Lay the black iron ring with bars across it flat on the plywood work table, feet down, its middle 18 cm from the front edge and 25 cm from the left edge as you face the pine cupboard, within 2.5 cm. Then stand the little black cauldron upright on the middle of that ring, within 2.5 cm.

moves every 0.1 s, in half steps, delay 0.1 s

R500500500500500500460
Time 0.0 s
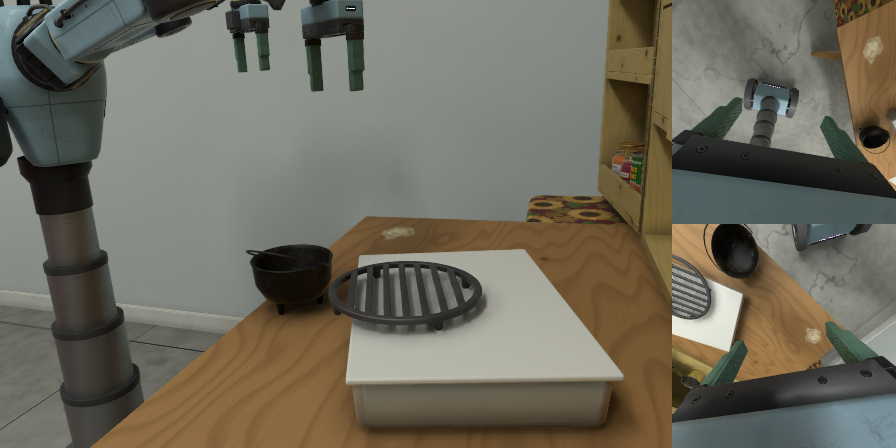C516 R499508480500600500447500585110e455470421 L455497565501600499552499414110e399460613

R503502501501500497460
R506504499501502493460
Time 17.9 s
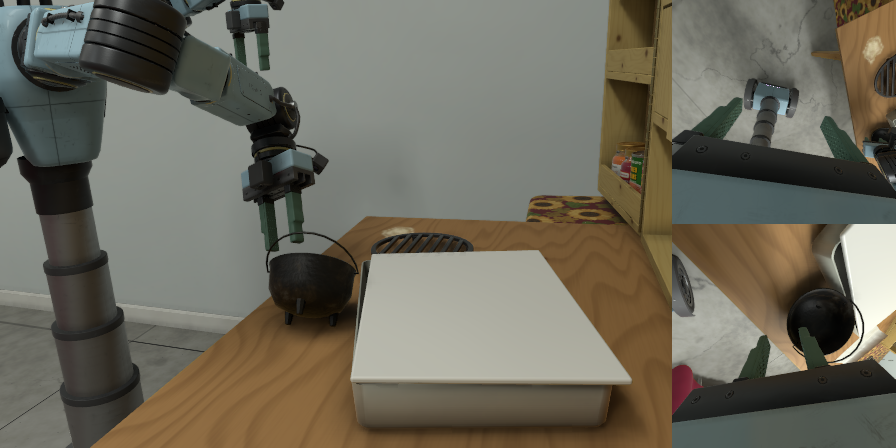C516 R476561445508585448580463452042e445489409 L455497565501600499552499414110e399460613

R501494497491494505500
R501498497495496503500
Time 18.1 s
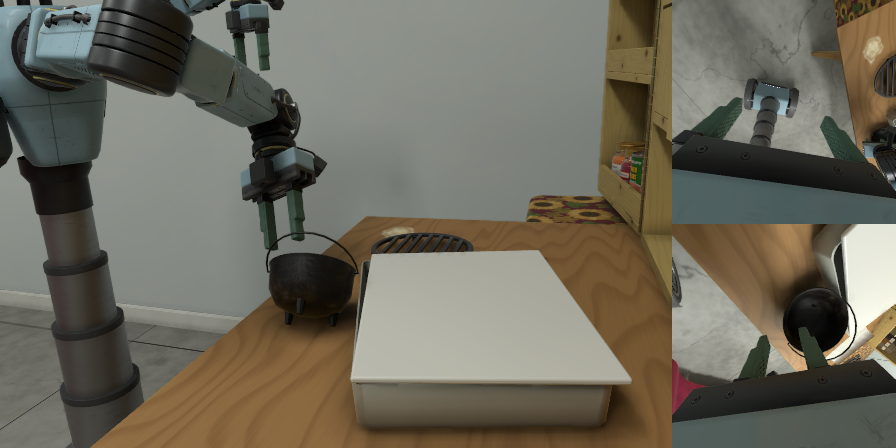C516 R476560445508582443582463457042e446490410 L455497565501600499552499414110e399460613

hold
R500500500
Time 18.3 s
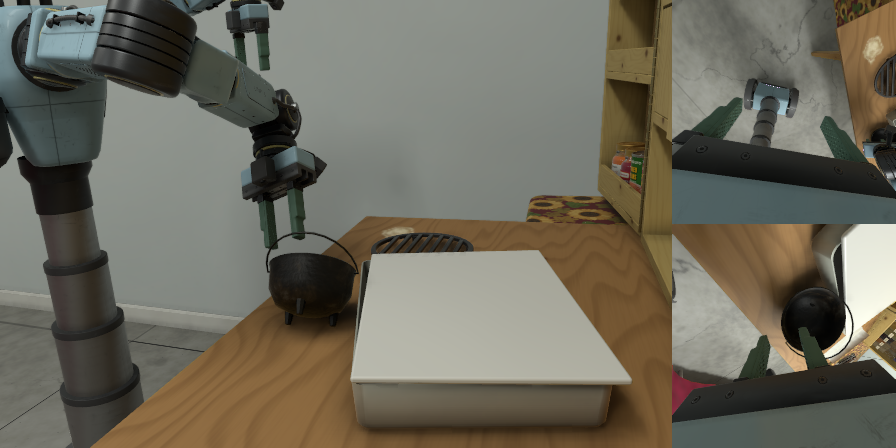C516 R476560444508581442584463460042e447490410 L455497565501600499552499414110e399460613

hold
hold
R499508494
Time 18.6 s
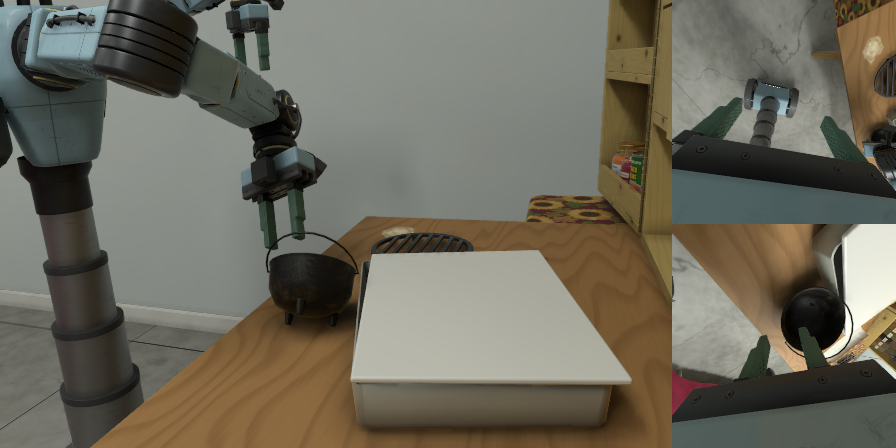C516 R476560444508581442584463460042e447490411 L455497565501600499552499414110e399460613

R497516486
R497526477
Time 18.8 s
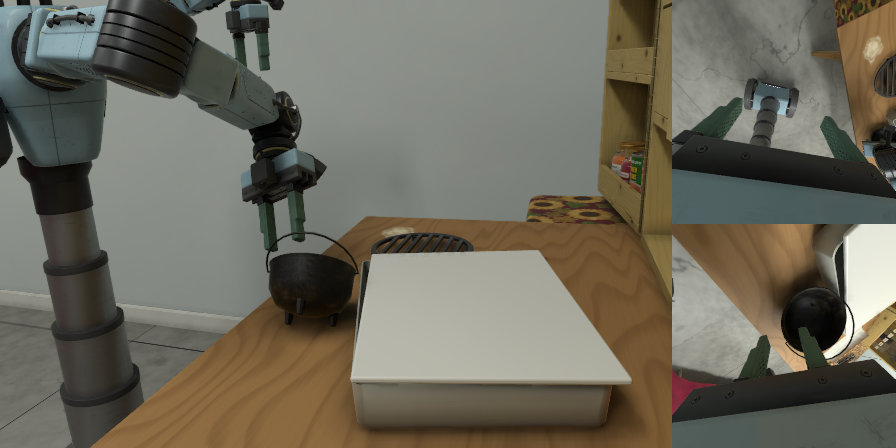C516 R476561443508581442584463460042e447490410 L455497565501600499552499414110e399460613

R499532471
R500534469
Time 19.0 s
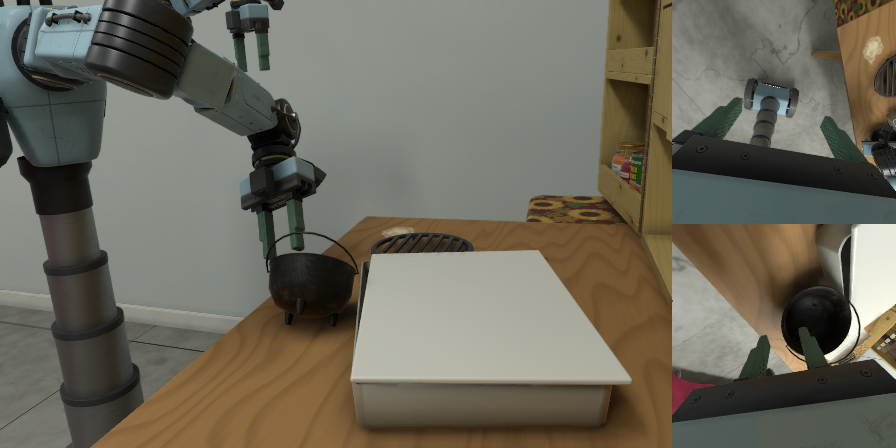C516 R476564441508581442584463460042e446490409 L455497565501600499552499414110e399460613

R498532470
R499530471
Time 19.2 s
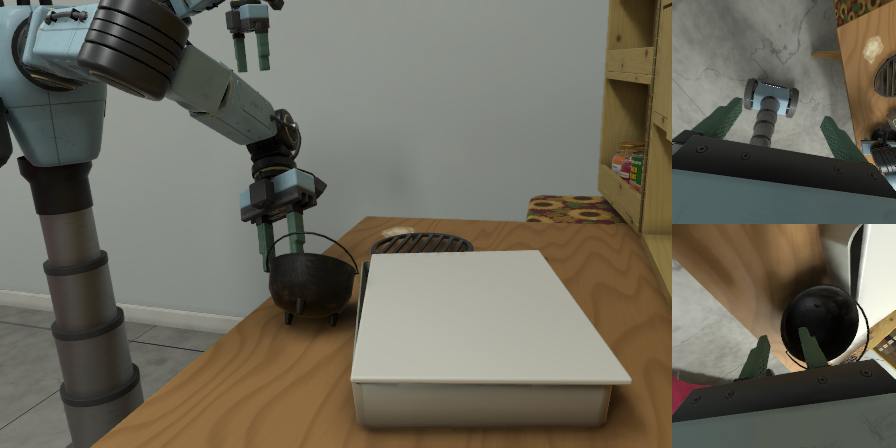C516 R476568437507581442584463460042e444490408 L455497565501600499552499414110e399460613

R498526474
R500516482
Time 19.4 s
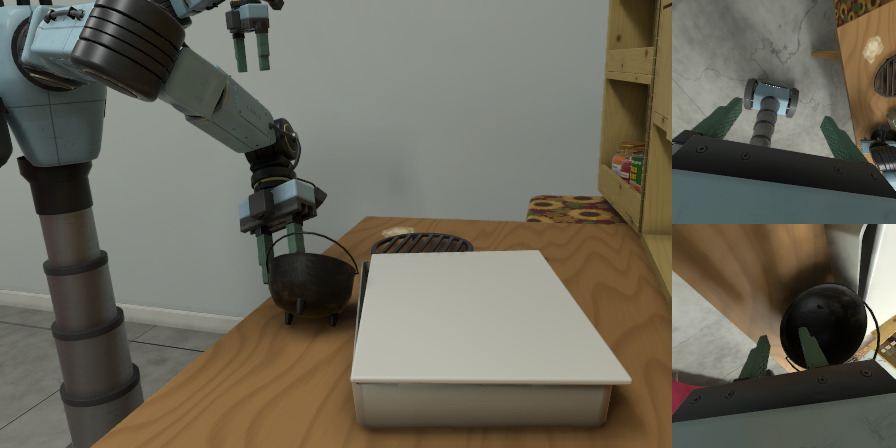C516 R476571434508581442584463460042e443490408 L455497565501600499552499414110e399460613

R500508491
hold
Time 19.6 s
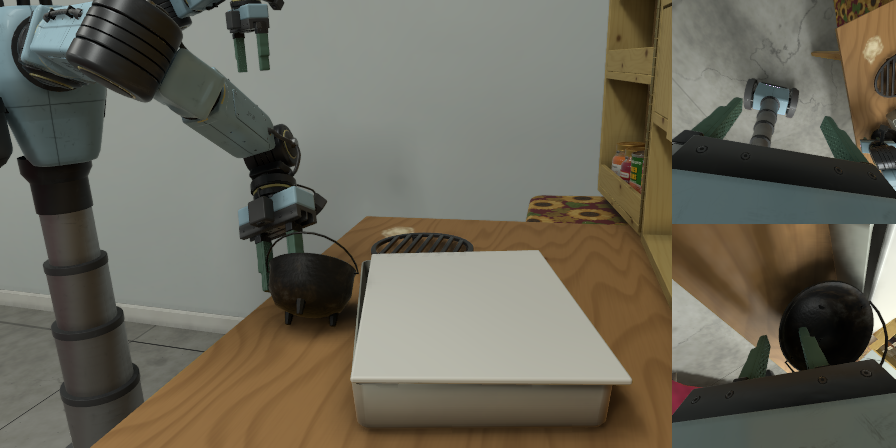C516 R476572433508581442584463460042e443490407 L455497565501600499552499414110e399460613

hold
R500500500500500500460
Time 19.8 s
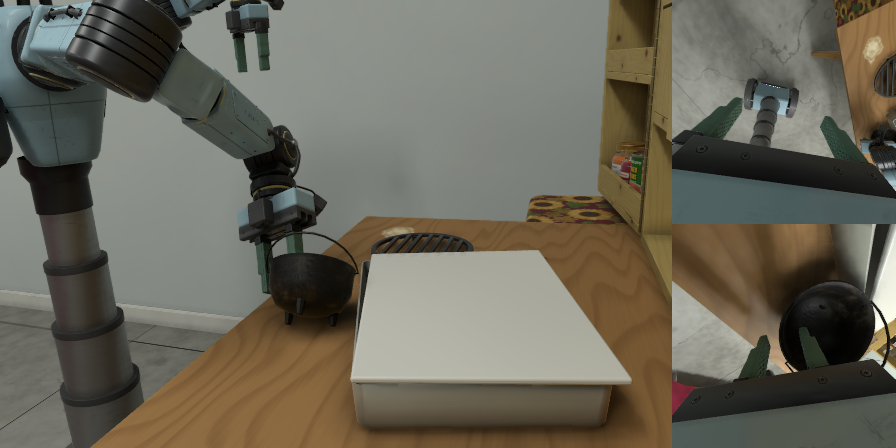C516 R476573432508581442584463460042e443490407 L455497565501600499552499414110e399460613

R500500500500500500460
R500500500500500500467
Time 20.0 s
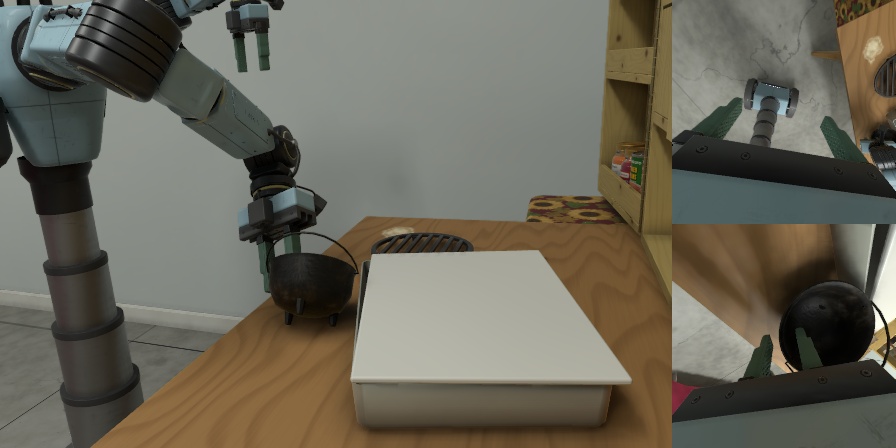C516 R476573432508581442584463460026e443490407 L455497565501600499552499414110e399460613

hold
hold
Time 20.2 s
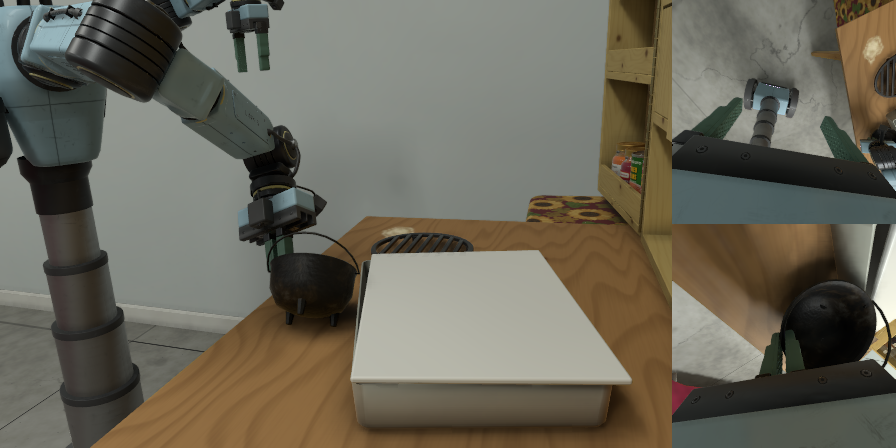C516 R476573432507581442584463460006e443490407 L455497565501600499552499414110e399460613

hold
hold
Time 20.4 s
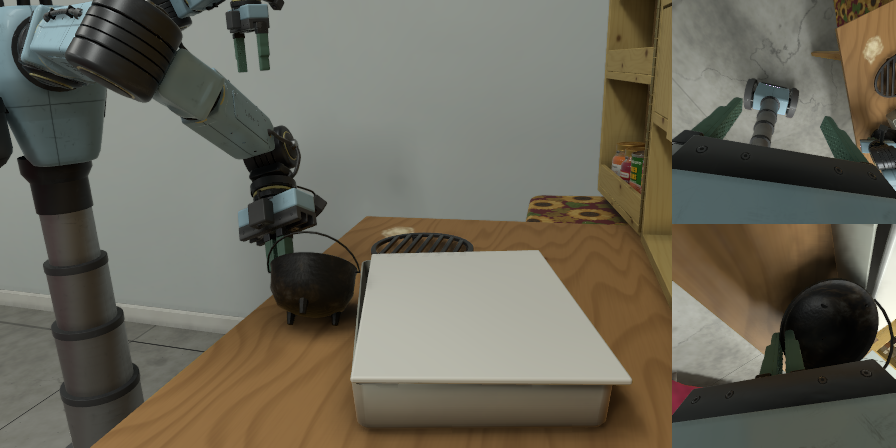C516 R476573432507581442584463460006e443490407 L455497565501600499552499414110e399460613

hold
R499486503501502497500
R500470504503504496500
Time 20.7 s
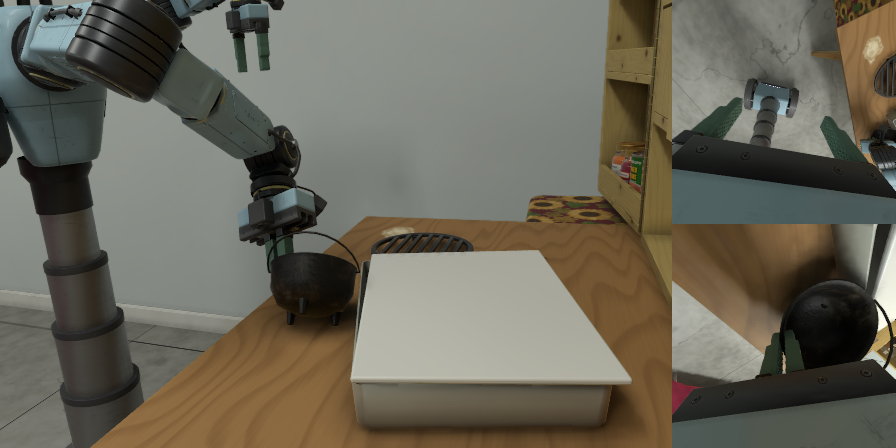C516 R476573432507581442584463459006e442490407 L455497565501600499552499414110e399460613

R498450505503504496500
R497430508504506495500
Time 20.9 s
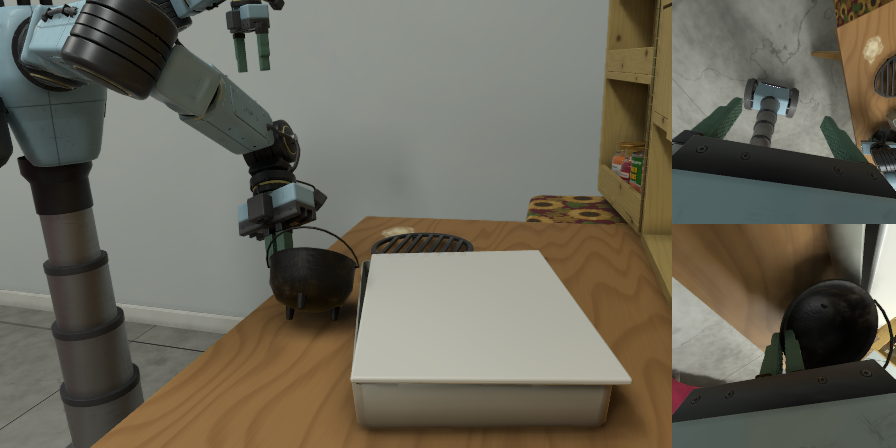C516 R476570433507582443583463458006e441489406 L455497565500600499552499414110e399460613

R500422513506508495500
R505424518505510493500
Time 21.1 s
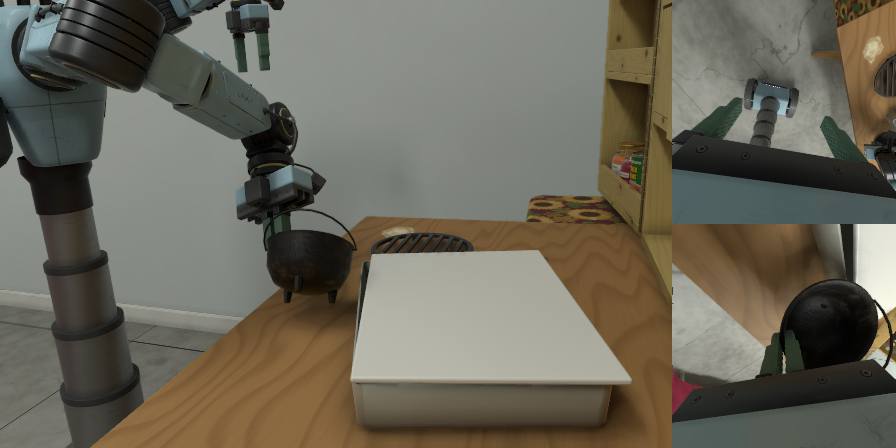C516 R475563434507583445582463455006e438487404 L455497565501600499552499414110e399460613

R519434533509516491500
R538450552515520490500
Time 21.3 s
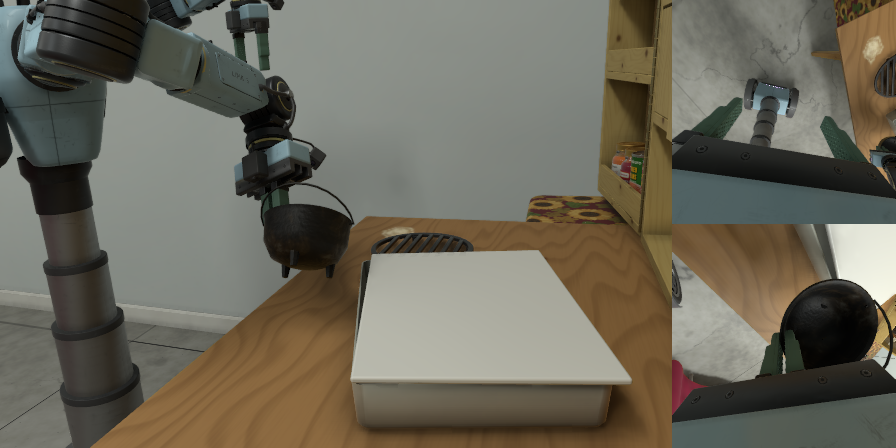C516 R476554435507584447579463451006e436485403 L455497565501600499552499414110e399460613

R557470567516522487500
R570486576518524486500
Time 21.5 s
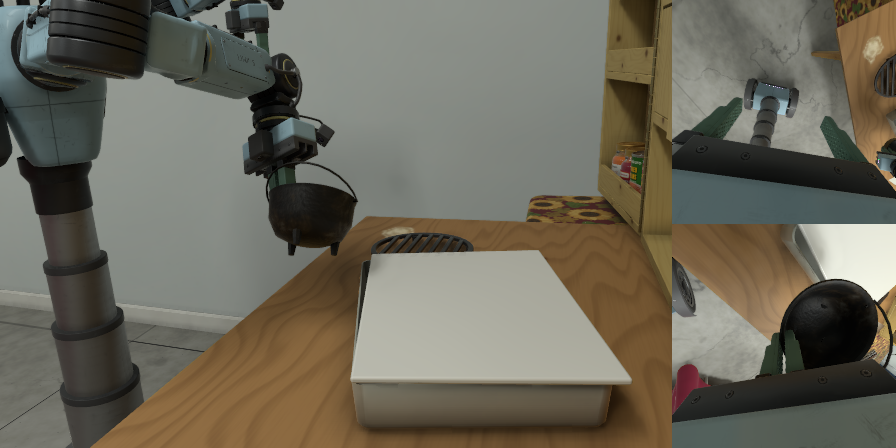C516 R479549441506587452574463443006e439486404 L455497565501600499552499414110e399460613

R573492582520526486500e561508550
R573492582519526484500e557504550
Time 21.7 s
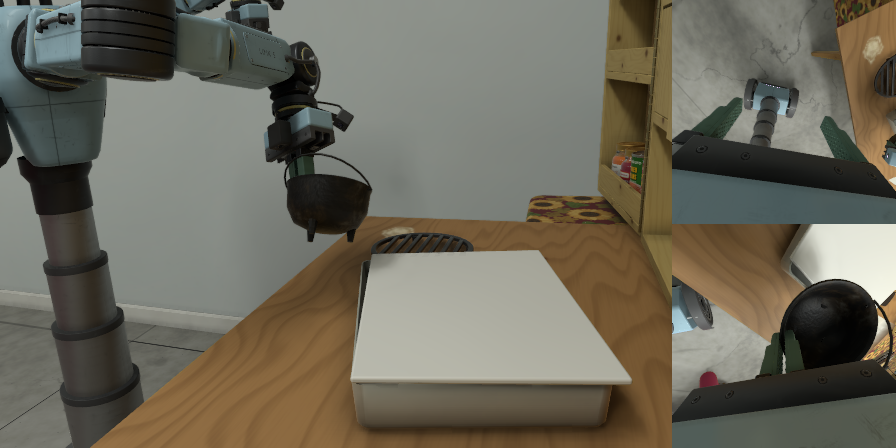C516 R487547449506590457566465434006e445487409 L455497565501600499552499414110e399460613

R574492583519524484500e554504553
R573494582519524484500e551502555
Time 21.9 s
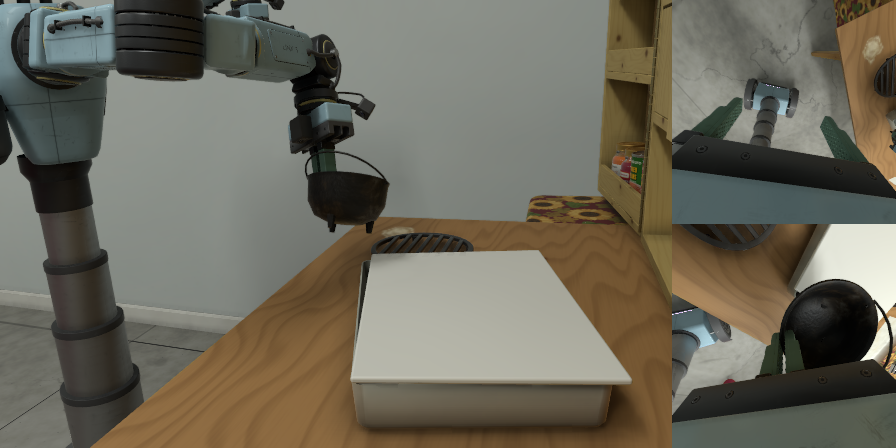C516 R495546458506593464557467425006e452488415 L455497565501600499552499414110e399459613

R573492582519526484500e544504556
R575492581520526486500e544504560
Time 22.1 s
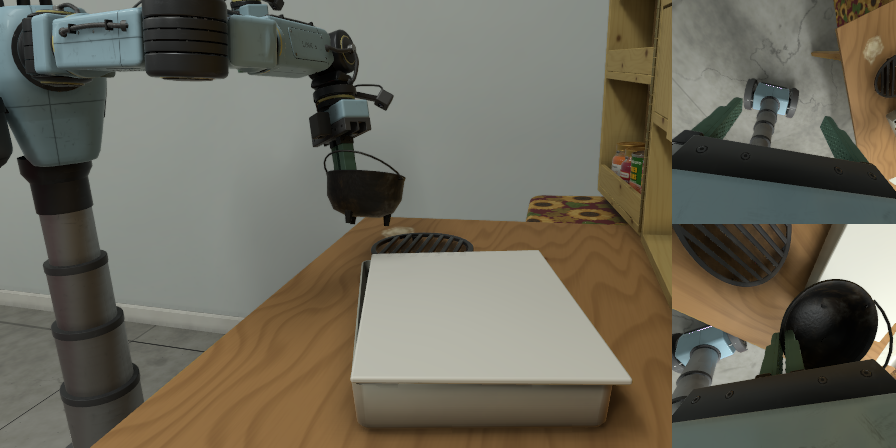C516 R503546467508595471548470417006e457488421 L455497565501600499552499414110e399460613

R573494582520526486500
R571494578519524484500
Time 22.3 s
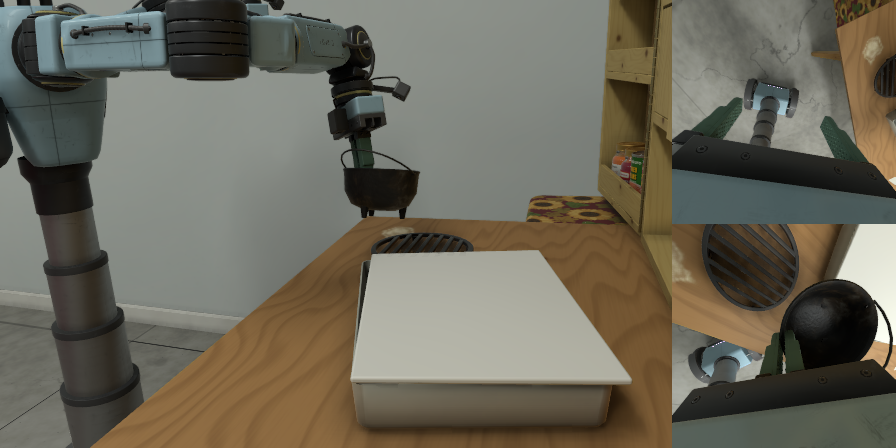C516 R511545476510597477538475411006e462489428 L455497565501600499552499414110e399460613

R562508569515520486500
R551526555512516489500
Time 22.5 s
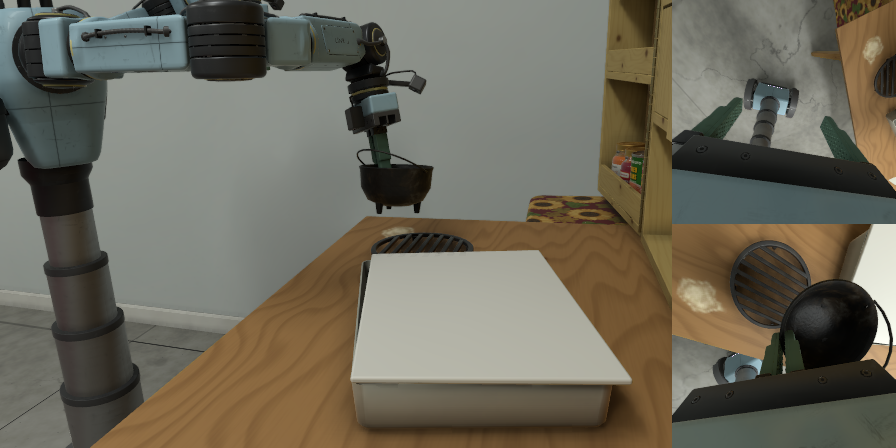C516 R519545485514598484527481406006e466489434 L455497565501600499552499414110e399460613

R538542539510512493500
R527550527504508495500
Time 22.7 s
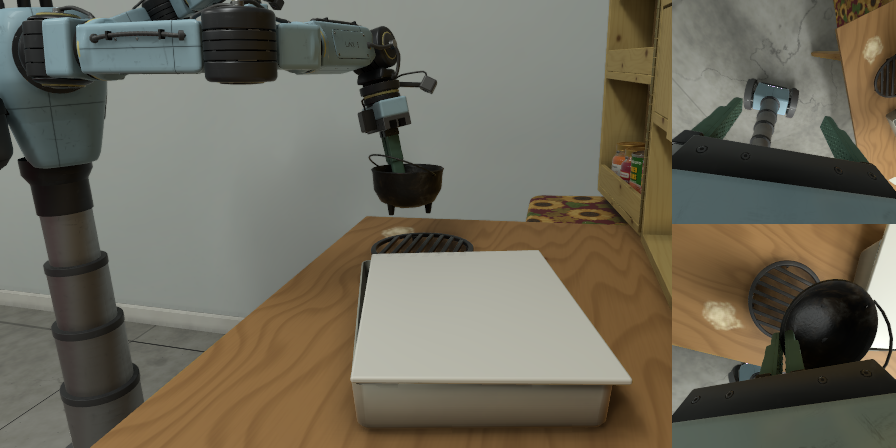C516 R525548492516598488521485403006e469491440 L455497565501600499552499414110e399460613

R516552519502504495500
R511544512500502496500
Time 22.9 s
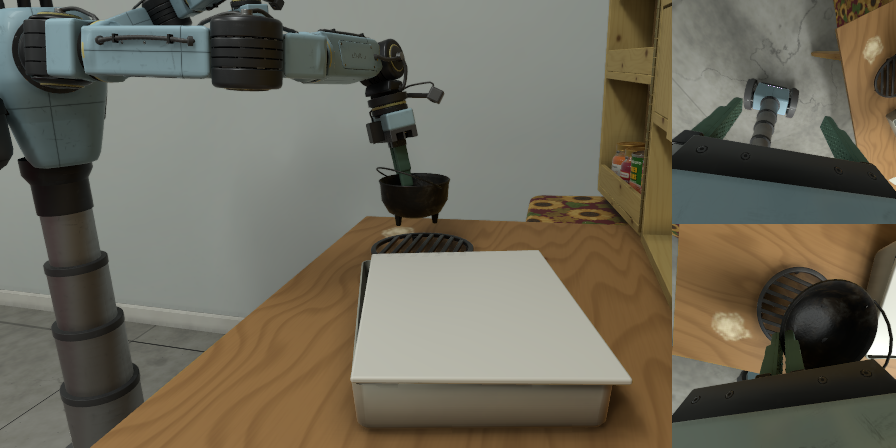C516 R528553495517598491517488402006e470493444 L455497565501600499552499414110e399460613

R505528506499502498500
R504512503
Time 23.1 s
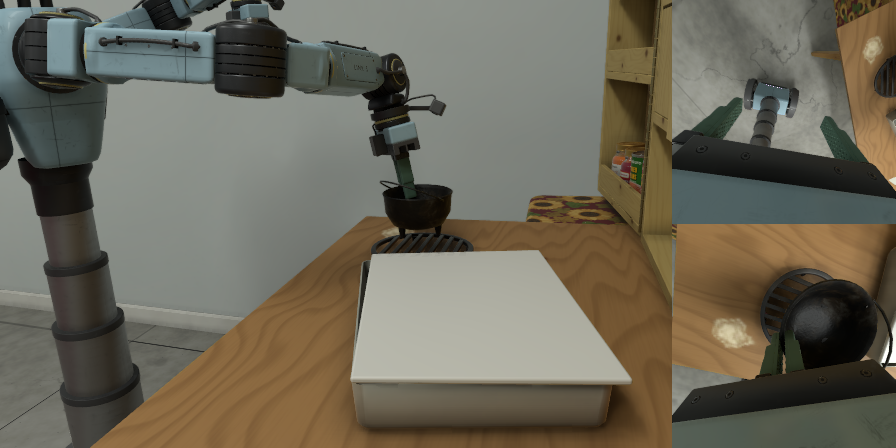C516 R530558496519598491516488402006e470496445 L455497565501600499552499414110e399460613

R501502502
hold
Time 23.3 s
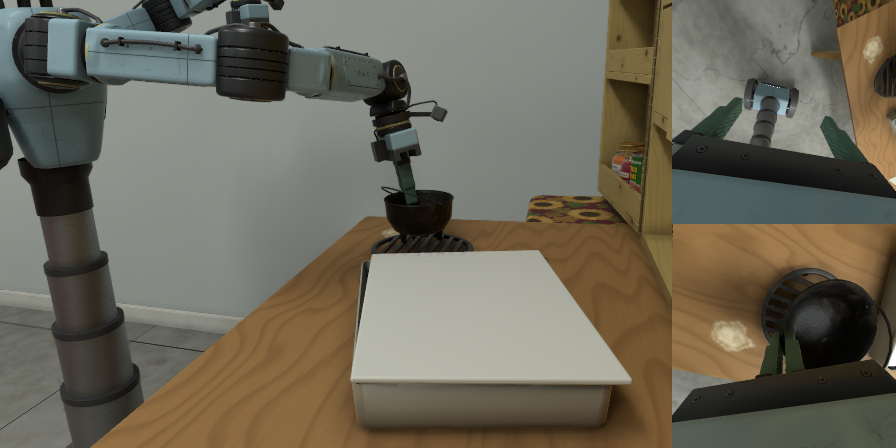C516 R530560497519598491515488402006e471496446 L455497565501600499552499414110e399460613

hold
hold
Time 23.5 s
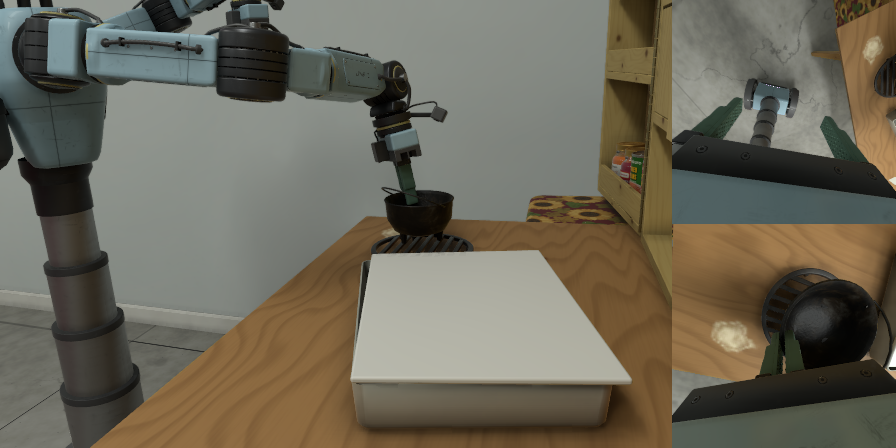C516 R530560497519598491515488402006e471497446 L455497565501600499552499414110e399460613

R500500500
R500504500
R500506500
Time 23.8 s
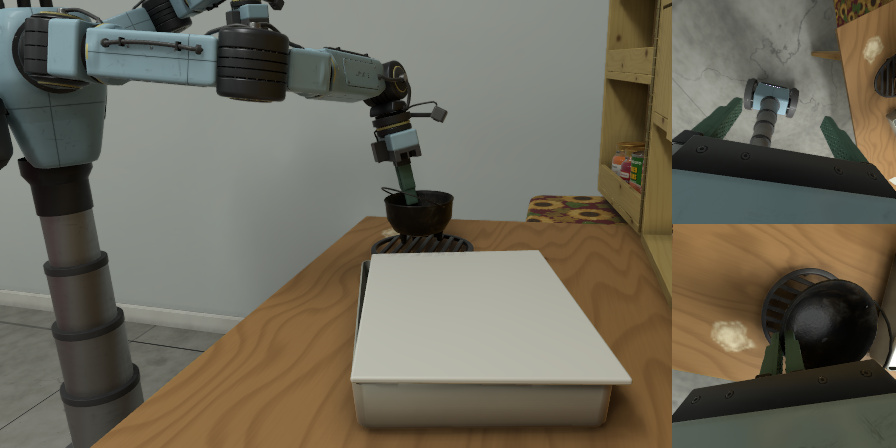C516 R530561497519598491515488402006e471497446 L455497565501600499552499414110e399460613

R502508499
R502508499
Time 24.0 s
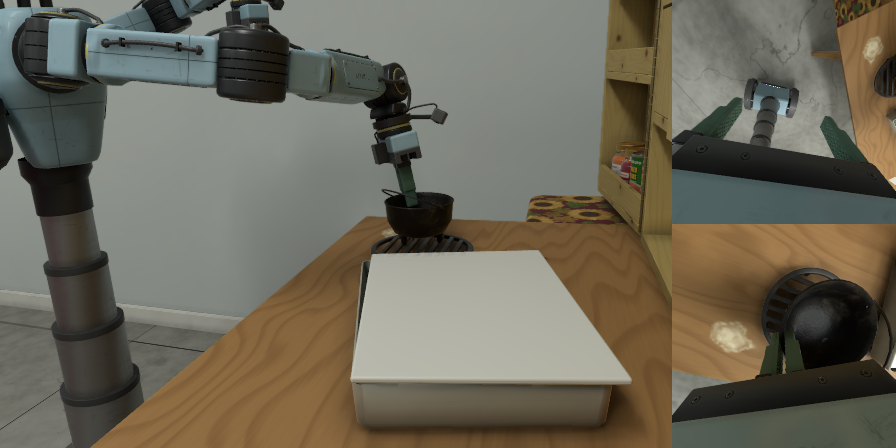C516 R530562497519598491515488402006e471497447 L455497565501600499552499414110e399460613

R500508500
R498508501
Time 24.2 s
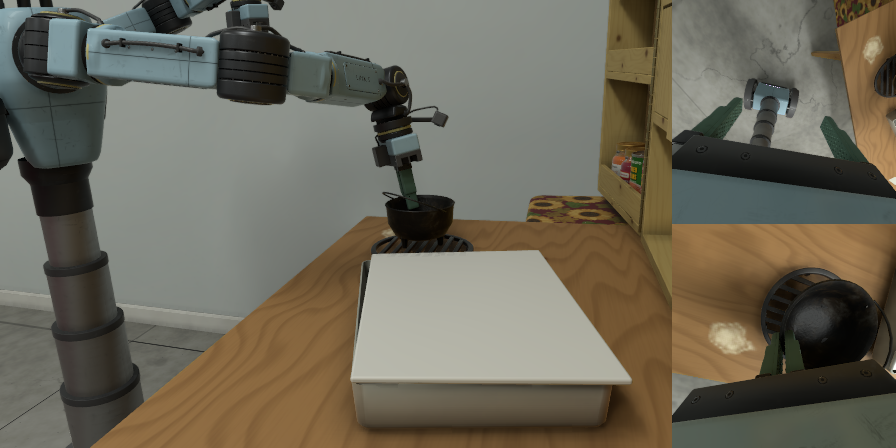C516 R531563497519598491515488402006e471498447 L455497565501600499552499414110e399460613

R498508501
R500506500
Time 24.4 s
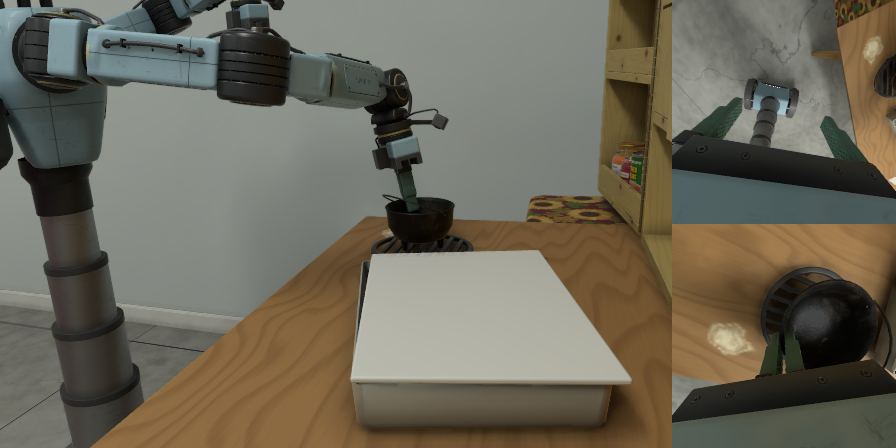C516 R531564497519598491515488402006e471498447 L455497565501600499552499414110e399460613

R500498500
hold
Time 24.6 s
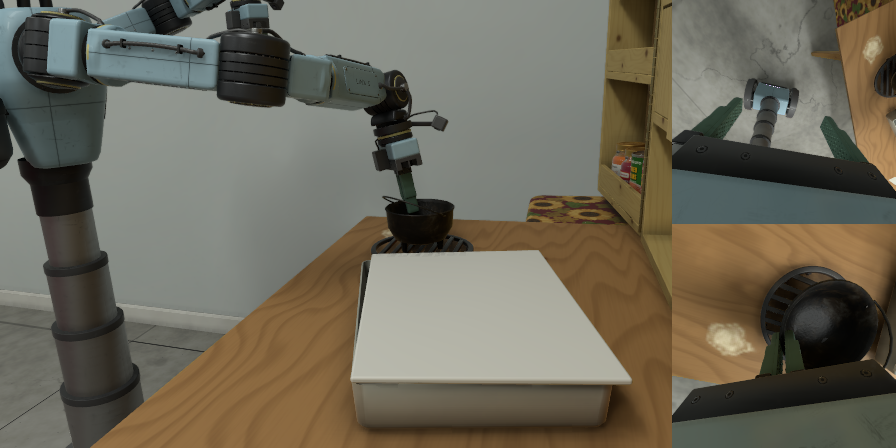C516 R531564497519598491515488402006e471498447 L455497565501600499552499414110e399460613

hold
hold
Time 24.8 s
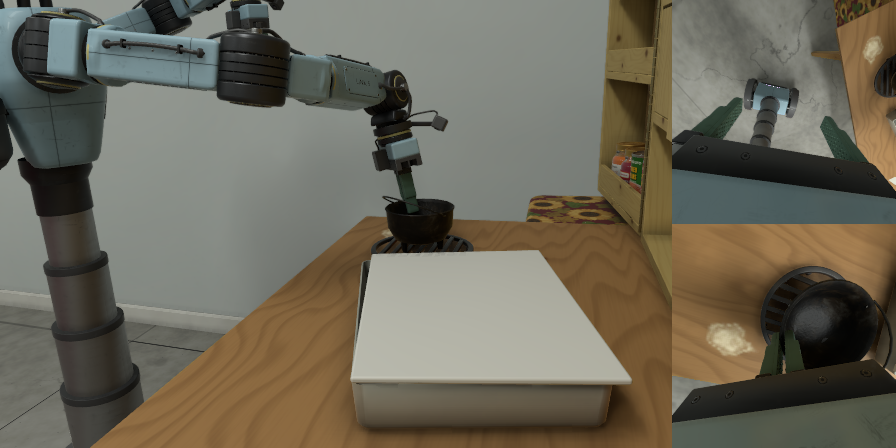C516 R531564497519598491515488402006e471498447 L455497565501600499552499414110e399460613

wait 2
R500500500500500500528
hold
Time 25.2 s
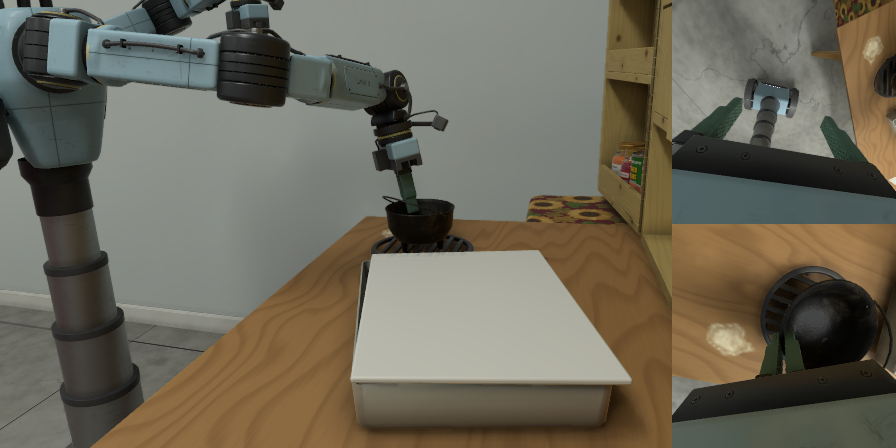C516 R531564497519598491515488402006e471498447 L455497565501600499552499414110e399460613

hold
hold
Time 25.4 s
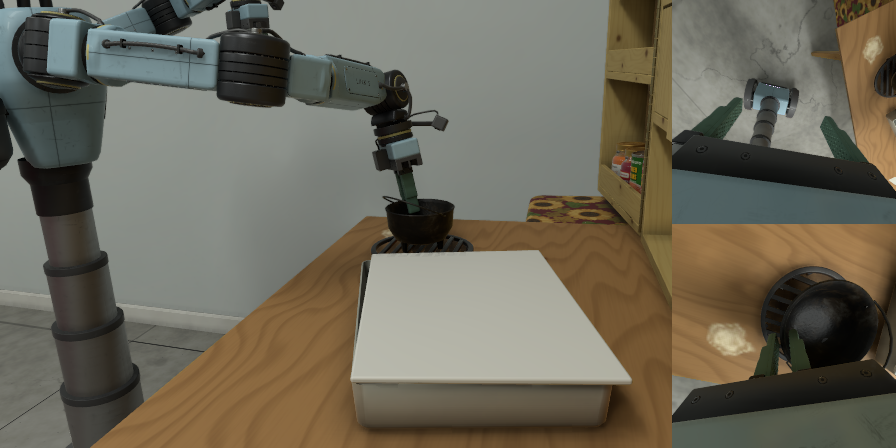C516 R531564497519598491515488402023e471498447 L455497565501600499552499414110e399460613

R500498500
R499490503
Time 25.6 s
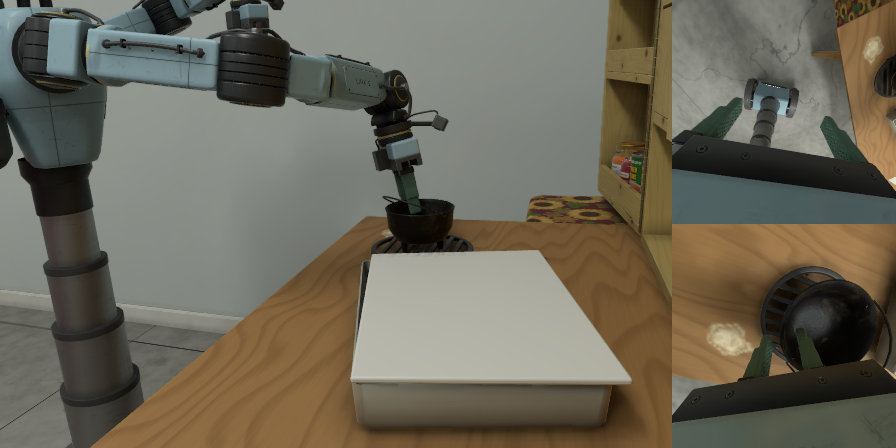C516 R531564497519598491515488402034e471498447 L455497565501600499552499414110e399460613

R499478503
R498456505
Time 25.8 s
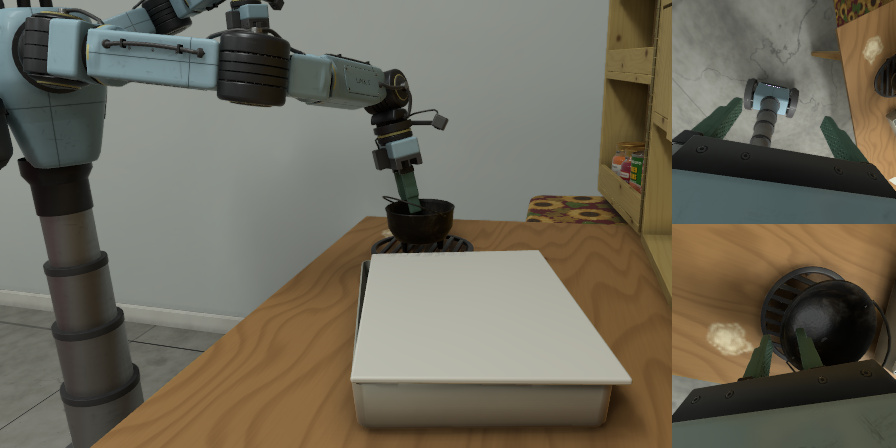C516 R531563497519598491515488402034e471498447 L455497565501600499552499414110e399460613

R497438508500500500536
R488430506
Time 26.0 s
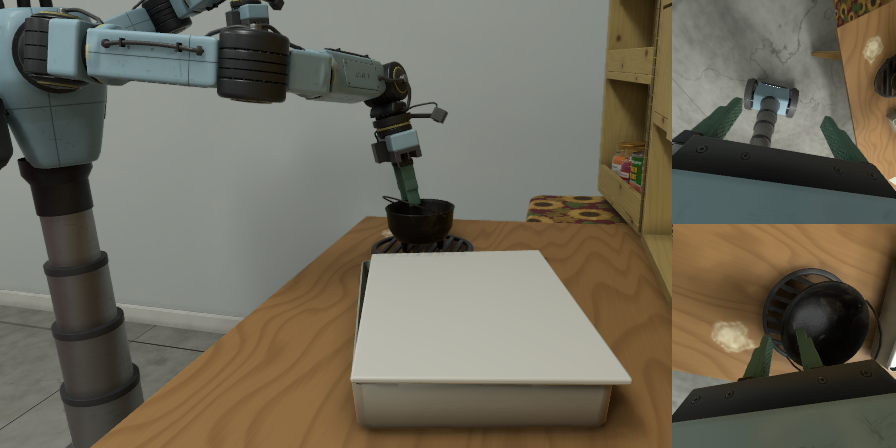C516 R530559498519598491516488402034e471496447 L455497565501600499552499414110e399460613

R476430501
R459438494
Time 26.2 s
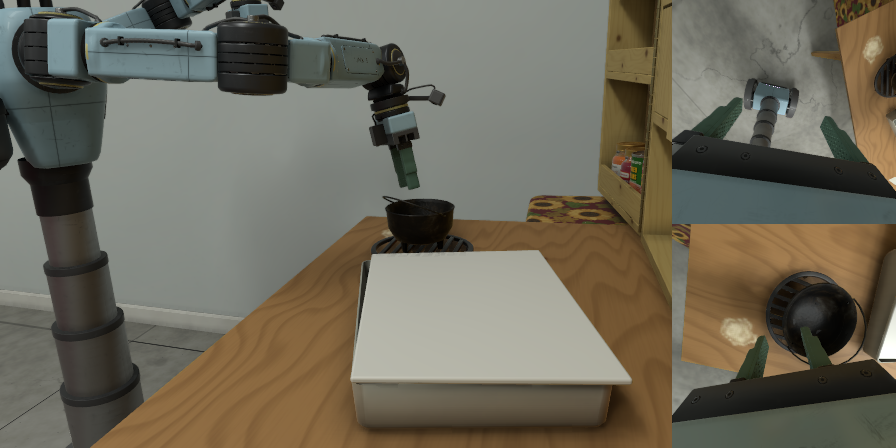C516 R529551499519598491516488402054e471494446 L455497565501600499552499414110e399460613

R445448490
R448460491
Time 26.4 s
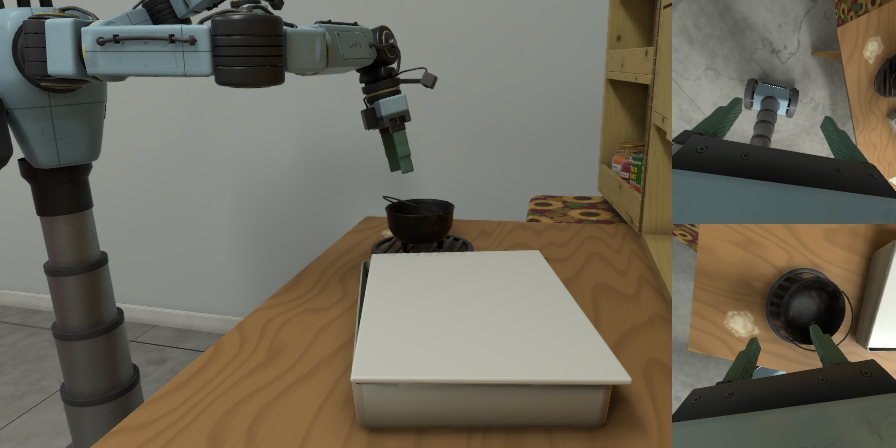C516 R525544498519598491516488402070e470491443 L455497565501600499552499414110e399460613

R461470493
R476482497
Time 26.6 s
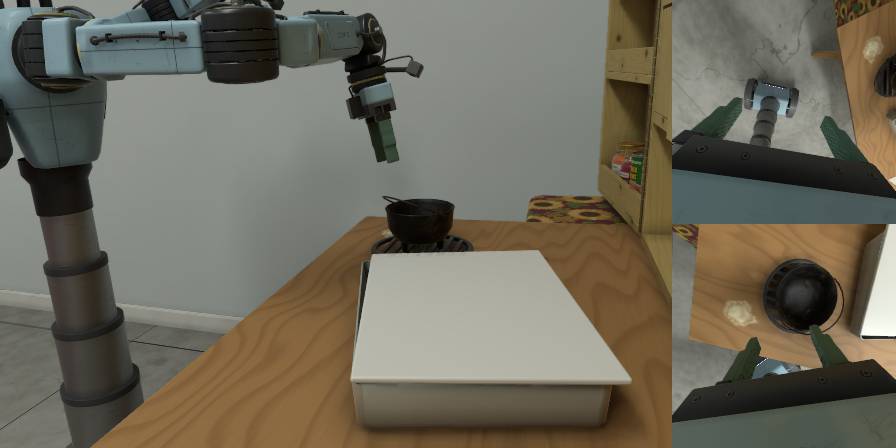C516 R519539497519598491516488402070e468490439 L455497565501600499552499414110e399460613

R487492497
hold
